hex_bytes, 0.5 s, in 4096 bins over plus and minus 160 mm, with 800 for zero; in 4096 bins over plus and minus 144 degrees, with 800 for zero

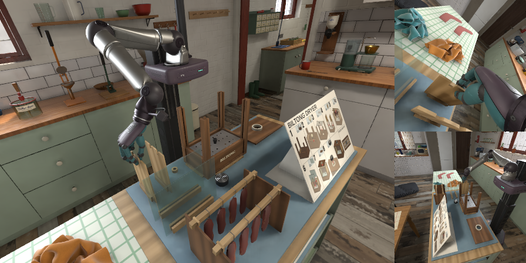R -245 413 530, 0 100 0, -76 0 -65, 0, tips 15 39 124, 24 54 126, 6 54 125, -10 40 64, -21 39 57. Base. Camera 597, -4 51 86, 100 8 0

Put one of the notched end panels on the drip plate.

7FE80570A800800800FFF80080E7FA8007EE7FE8007EE7FA8018007CF8008087EC800800800
